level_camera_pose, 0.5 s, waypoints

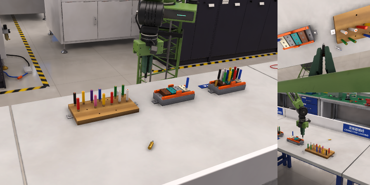R 58 456 1051, -1 100 0, -89 -1 -45, 9. Base. Camera 583, 3 46 89, 100 -6 0
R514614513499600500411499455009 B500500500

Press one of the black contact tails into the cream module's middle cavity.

R551615523500600499411499455000
